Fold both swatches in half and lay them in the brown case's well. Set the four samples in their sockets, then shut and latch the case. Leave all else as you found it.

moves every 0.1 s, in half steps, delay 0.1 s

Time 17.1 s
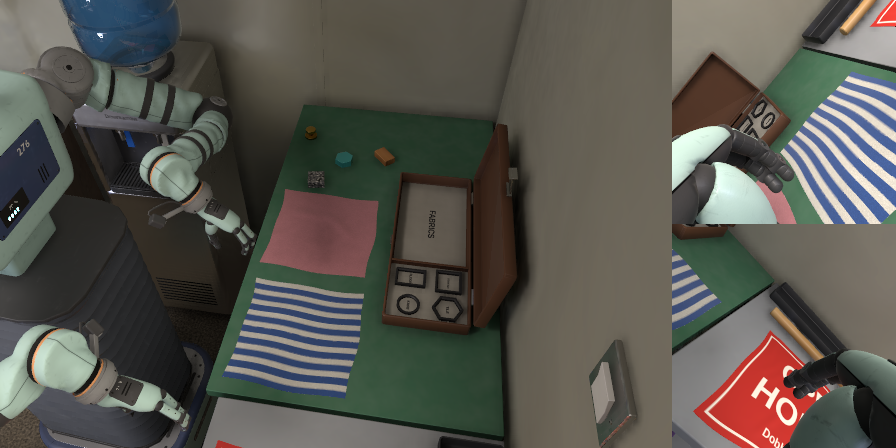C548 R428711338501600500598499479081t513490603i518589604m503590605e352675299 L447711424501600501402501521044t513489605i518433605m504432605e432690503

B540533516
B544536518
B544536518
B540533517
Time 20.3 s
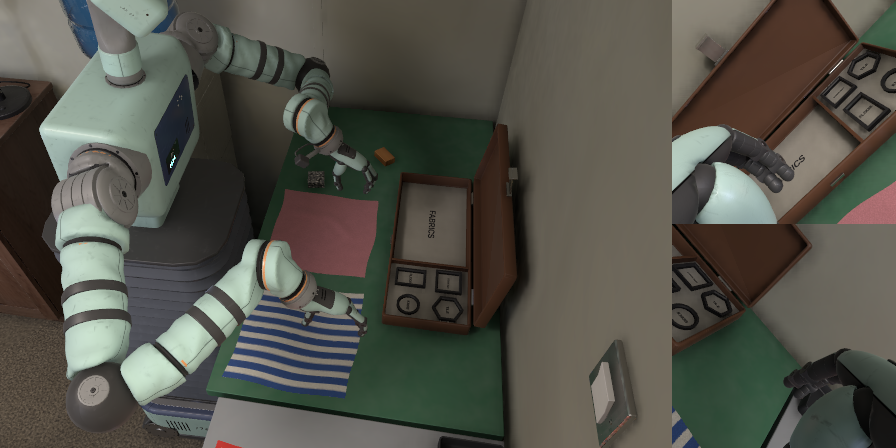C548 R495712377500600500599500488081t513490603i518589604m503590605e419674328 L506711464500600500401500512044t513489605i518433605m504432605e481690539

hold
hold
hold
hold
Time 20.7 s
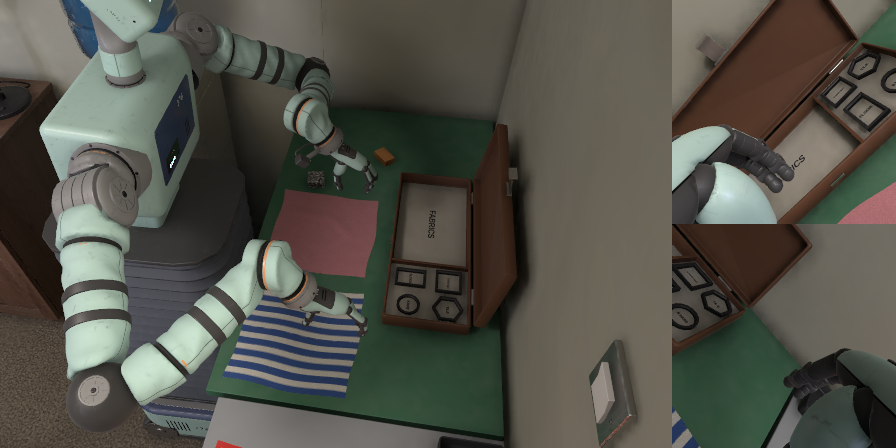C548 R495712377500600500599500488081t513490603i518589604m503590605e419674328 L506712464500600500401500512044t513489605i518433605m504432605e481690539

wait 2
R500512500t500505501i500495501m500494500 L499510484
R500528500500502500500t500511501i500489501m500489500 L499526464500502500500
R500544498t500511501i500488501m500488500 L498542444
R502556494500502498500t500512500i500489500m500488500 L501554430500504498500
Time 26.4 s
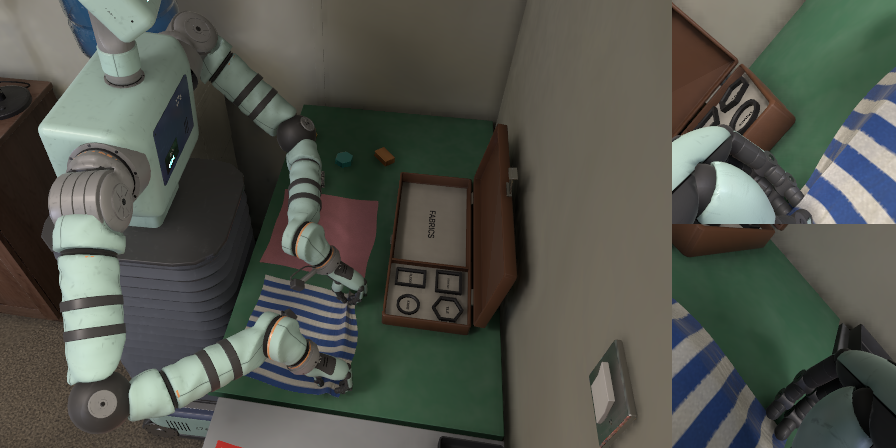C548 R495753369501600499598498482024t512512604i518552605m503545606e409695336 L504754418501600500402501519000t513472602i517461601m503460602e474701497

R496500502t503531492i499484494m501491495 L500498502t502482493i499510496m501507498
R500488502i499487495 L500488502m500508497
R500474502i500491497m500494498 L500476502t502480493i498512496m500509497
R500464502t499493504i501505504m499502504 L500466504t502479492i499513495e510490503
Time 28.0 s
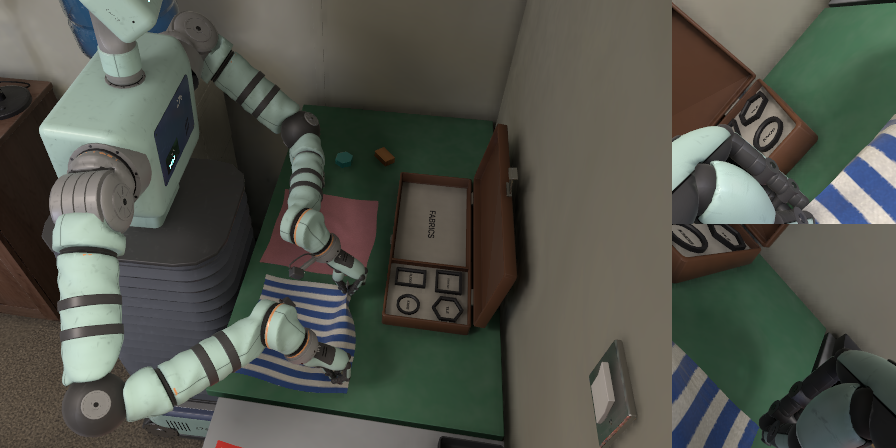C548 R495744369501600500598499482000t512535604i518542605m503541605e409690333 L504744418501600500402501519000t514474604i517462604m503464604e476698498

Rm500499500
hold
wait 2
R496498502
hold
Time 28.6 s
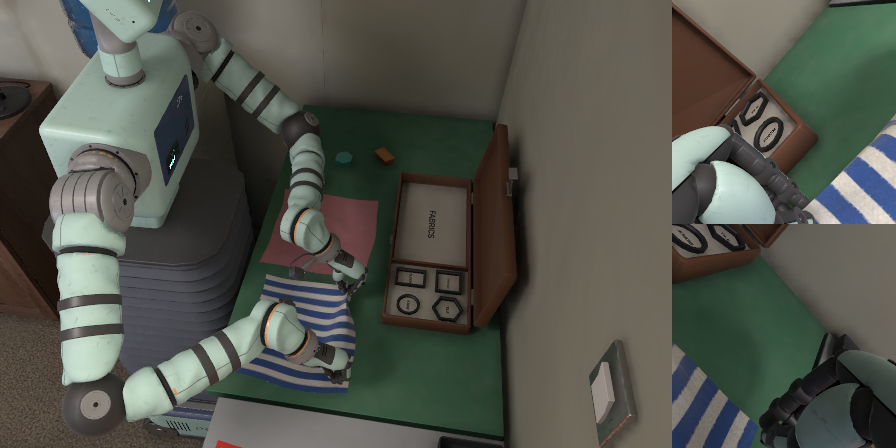C548 R495744369501600500598499481000t512535604i519542605m503541605e409690333 L504744418501600500402501519000t514474604i517462604m503464604e476698498

hold
R500504502 L498512502
R500512502t500499500i500501500m500503500 L500528502500500502500
R500512504t500488501i500512502m500514501 L500530504
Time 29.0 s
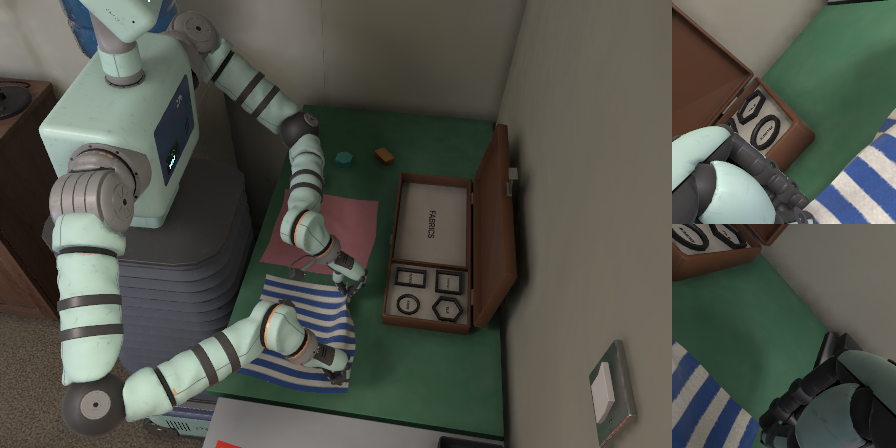C548 R495745369501600500598499481000t512535604i519542605m503541605e409691333 L504747418500600500402500518000t514474604i517462604m503464604e475699498

R500510504t500478501i501522501m499525502 L498526502498500500500
R500504502t500478500i500521500m500519500 L498514502
Ri499515499m500514499
hold
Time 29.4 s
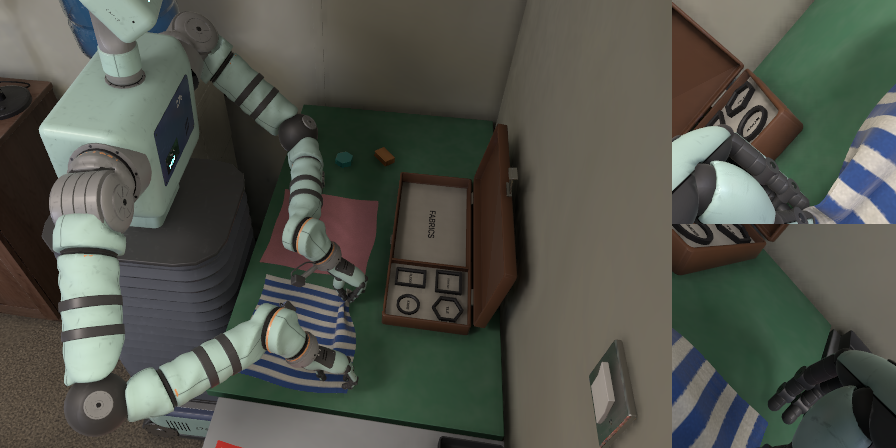C548 R495747369501600500598499481038t512513604i519564606m503564606e409692334 L504751418500600499402501518000t513474604i517463604m503464605e475700498

R500498502t501498500i499503499
hold
hold
hold
R501508508500498502500
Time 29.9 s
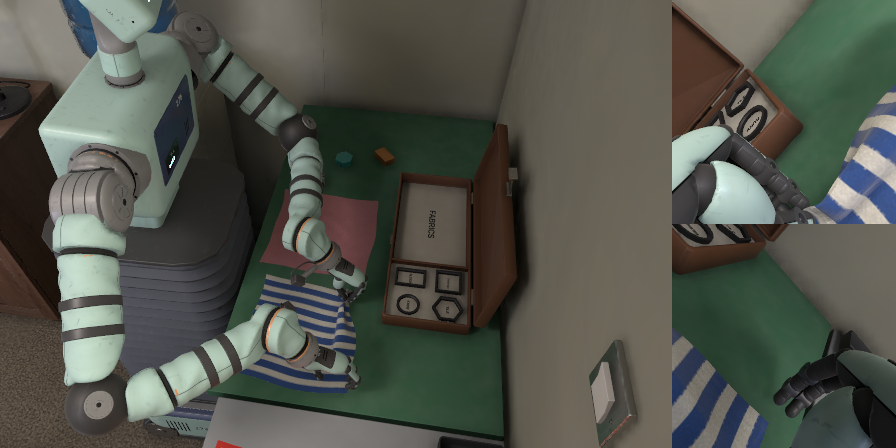C548 R495747369501600500598499481044t513511604i518567605m503567605e409693334 L504751418500600499402500518000t514474604i517463604m503464605e475700498

R505522514500496502500
R505524514
R503518510
R500514504
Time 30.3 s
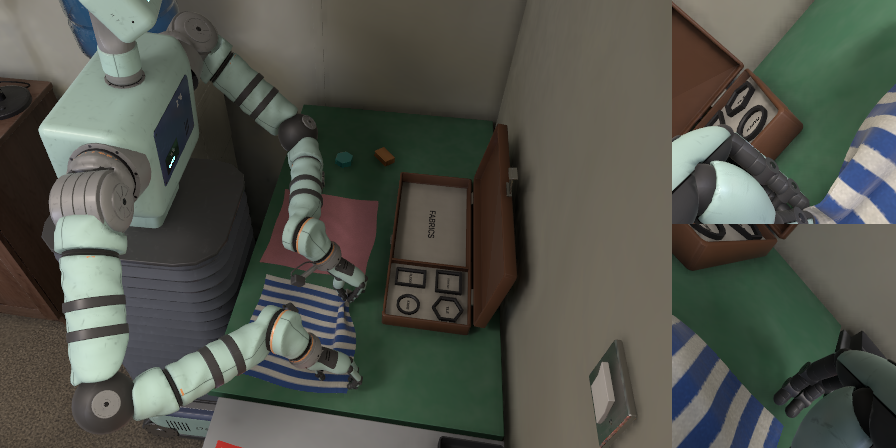C548 R496752371500600500599500483044t513511604i518567605m503567605e411696337 L504751418500600499402500518000t514474604i517463604m503464605e475700498

R498512502
hold
hold
Rt500499500
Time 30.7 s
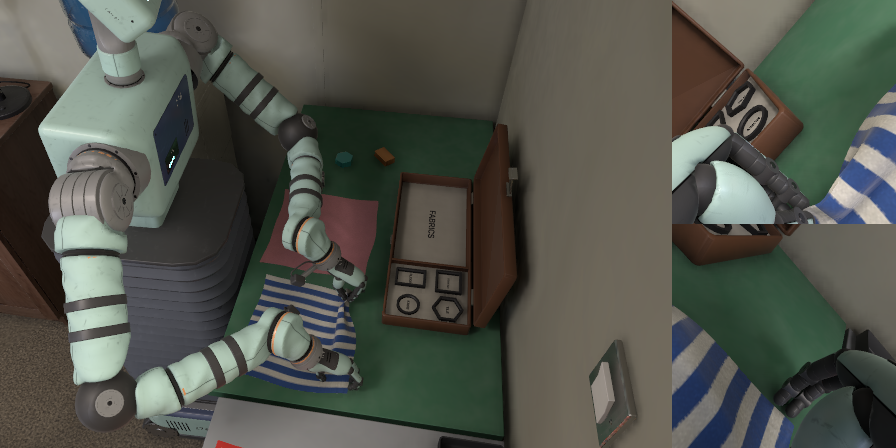C548 R496754371500600500599500483043t513511604i518567605m503567605e411697337 L504751418500600499402500518000t514474604i517463604m503464605e475700498

hold
Rm501500500
Rt500503500i500497500m501497500
Rt500505500i500495500m500495500
hold
Ri500495500m500495500
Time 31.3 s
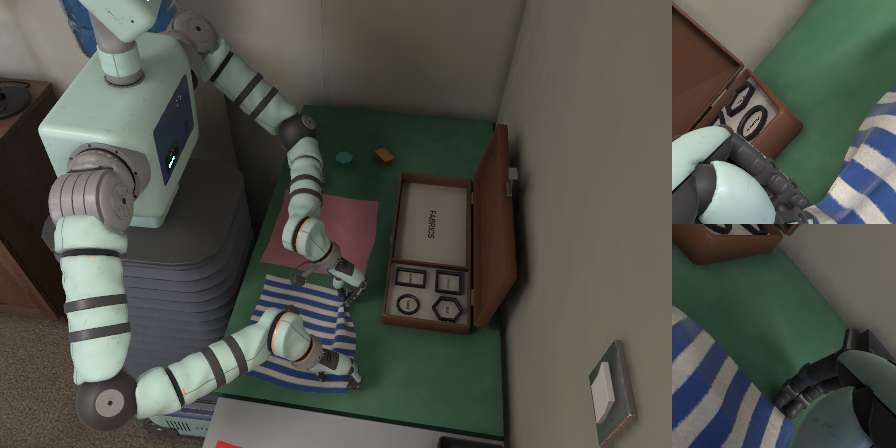C548 R496754371500600500599500483039t512512604i518564605m503563605e411697337 L504751418500600499402500518000t514474604i517463604m503464605e475700498

Ri500495500m500495500
Rt500505500m500495500
Rt500501500i500495500m500495500
Ri500495500m500495500
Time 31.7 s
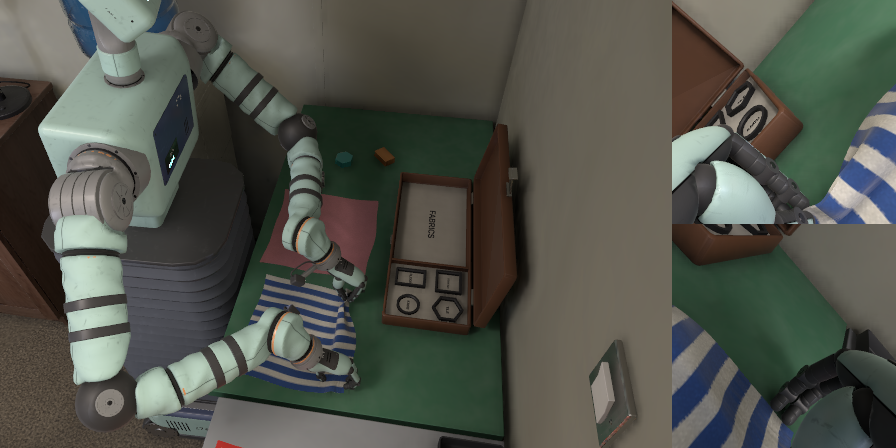C548 R496754371500600500599500483035t512512604i518560605m503558605e411697337 L504751418500600499402500518000t514474604i517463604m503464605e475700498

Rt500501500i500495500m500495500
Ri500494500m500495500
Ri500493499m500495500
Ri500492499m500495500
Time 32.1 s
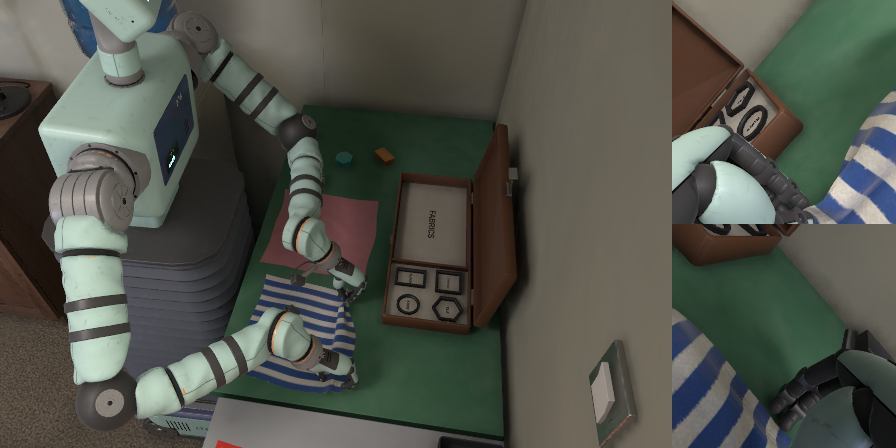C548 R497754371501600500599499483032t512511604i518558606m503552605e411697337 L504751418500600499402500518000t514474604i517463604m503464605e475700498

Ri500492499m500495500
Ri500493499m500495500
Ri500494500m500495500
Ri500495500m500495500
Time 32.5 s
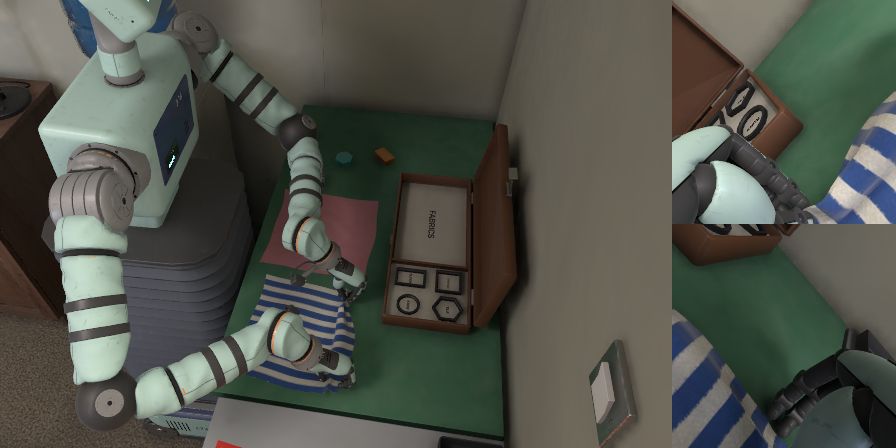C548 R496754371500600500599500483024t512512604i518550605m503546605e411697337 L504751418500600499402500518000t514474604i517463604m503464605e475700498

Ri500495500m500495500
Ri500494499m500494499
Ri499493499m500494499
Ri499493499m500496500
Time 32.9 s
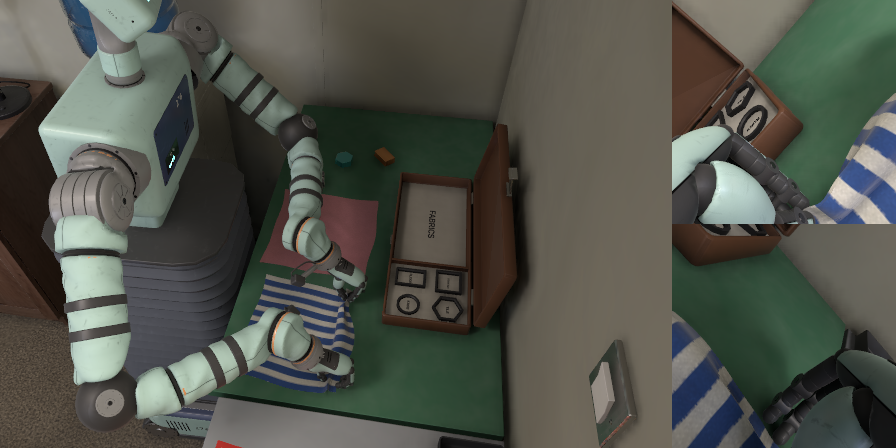C548 R497754371501600500599499483020t512511604i518548606m503540605e411697337 L504751418500600499402500518000t514474604i517463604m503464605e475700498

Ri499492498
Ri500491498
hold
Rt500506500i500496499
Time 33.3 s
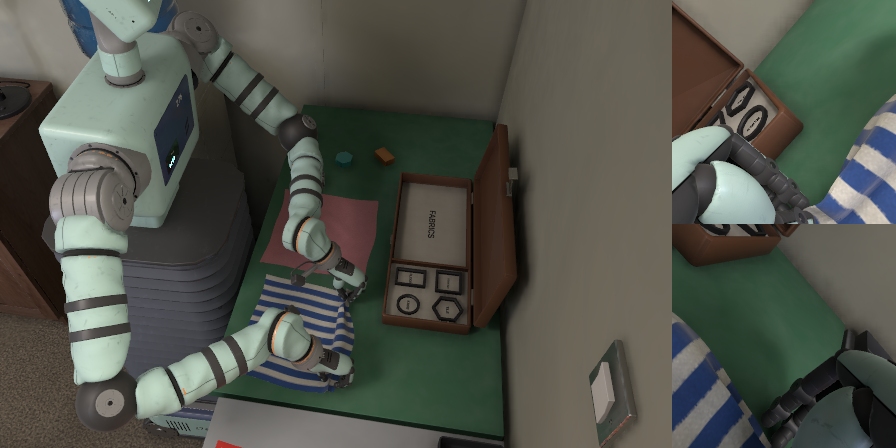C548 R497754371501600500599499483015t512512604i518541605m503538606e411697337 L504751418500600499402500518000t514474604i517463604m503464605e475700498

Rt501516498i499494498m501496498
Rt502526495i498489495m501493496
R498502502t503533490i498484491m501491494
R502492500t503529490i498487492 L502492502
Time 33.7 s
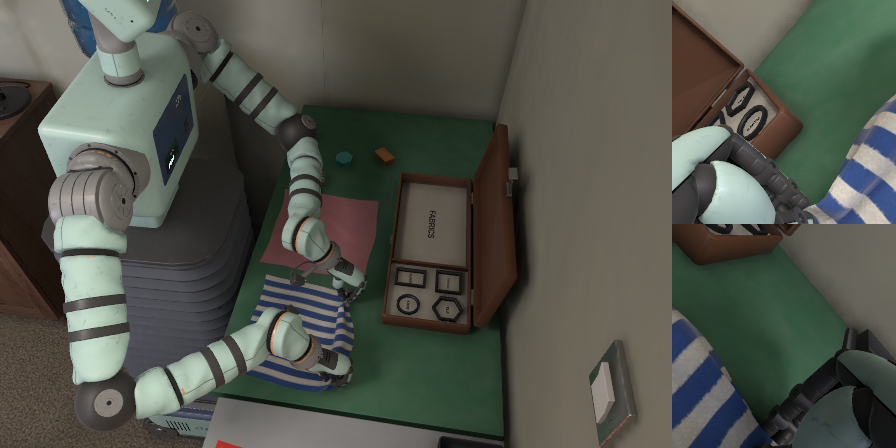C548 R496754371500600500599500483000t513522604i517534602m504534603e411697337 L504751418500600499402501518000t514474604i517463604m503464605e475700498

R502478500 L502484502
R500466502 L500476502
R498460502 L496470502e508488501
R496462504i498487492m501494496 L496472504
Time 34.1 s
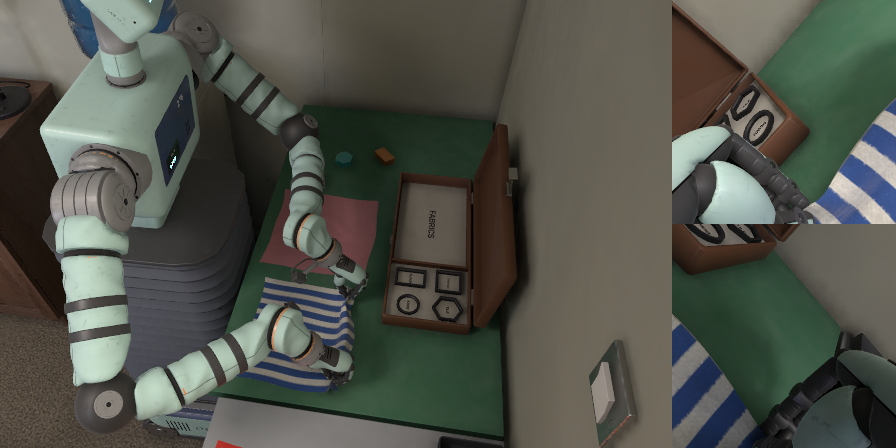C548 R497748371500600500599500483000t513524604i517535603m504535604e411694335 L504746418500600499402500518000t514474604i517463604m503464605e476699498

R496470502 L498480504
R498484502 L500490502
hold
R500496502
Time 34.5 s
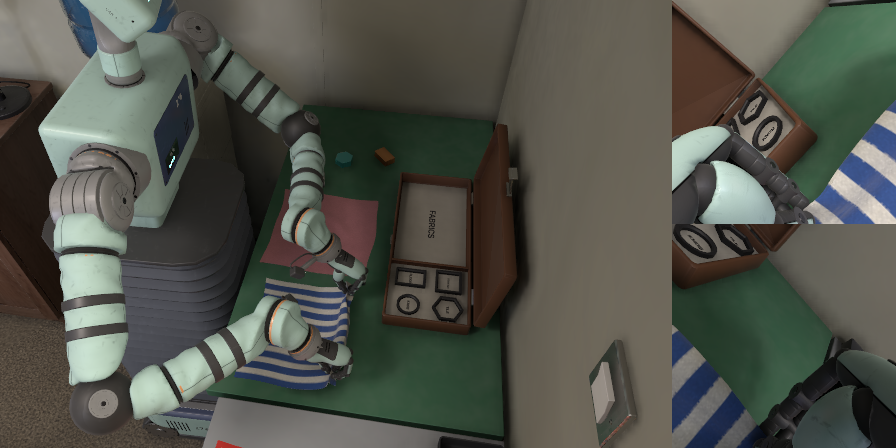C548 R496745371500600500599500483000t513524604i517535603m503535604e411692334 L504744418500600500402500518000t514474604i517463604m503464605e476698498

hold
R498492502 L498492504
R500472506 L498472506
R501448512500500498500 L499448510498500498500
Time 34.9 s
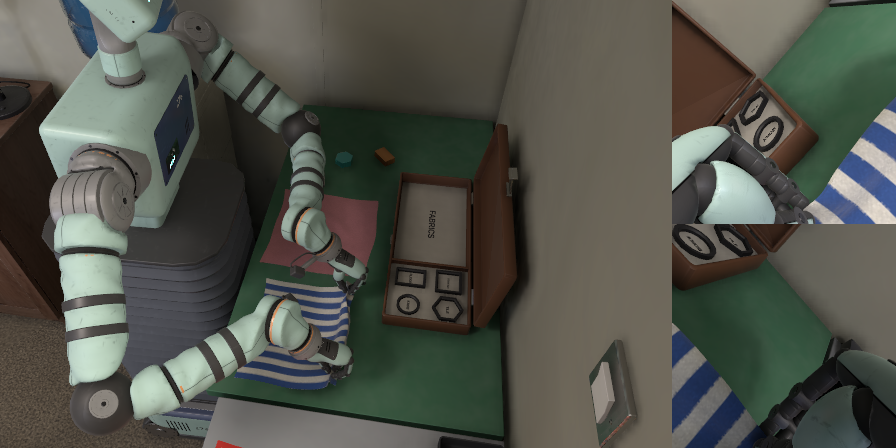C548 R496742372500600500599500483000t513524604i517535603m503535604e412691334 L504742418500600499402500518000t514474604i517463604m503464605e477698499

R503422516500500494500 L503422518498500496500
R505400520500498494500 L505402520498498494500e519480511
R502392522500498494500 L504392522498498494500e522474508
R504392522500500494500 L504390522498500494500e522470506
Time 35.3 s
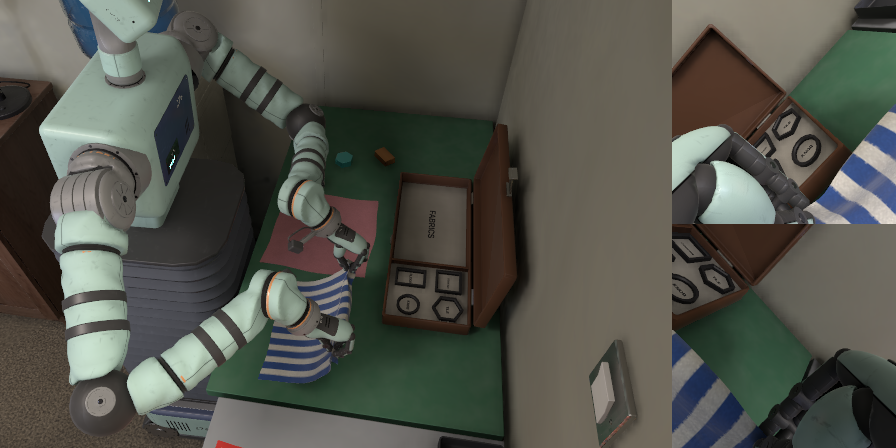C548 R498722375505600500599495484000t513524604i517535603m503535604e416684331 L506722422504600498402505518000t514474604i517463604m503464605e480694501

R504392522500500494500 L504392524496500494500e535446510
R506394526500500494500 L506394528e547420519
R511400541500500494500 L509400543498500494500e540426531
R514410557502498494500 L516410559498498494500
